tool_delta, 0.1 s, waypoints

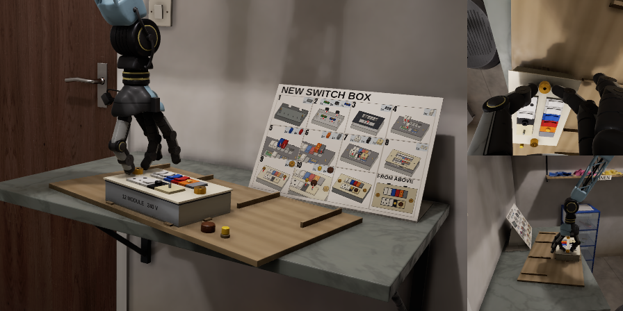R -205 280 1243, 3 100 2, 58 -3 81, 26, tips 0 -26 176, 30 98 175, 0 23 178, -30 96 175. Camera 374, 1 20 98, 100 -4 0

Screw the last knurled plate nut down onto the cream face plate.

R500500497500502447506t500498500i500513493m500503500r500512494
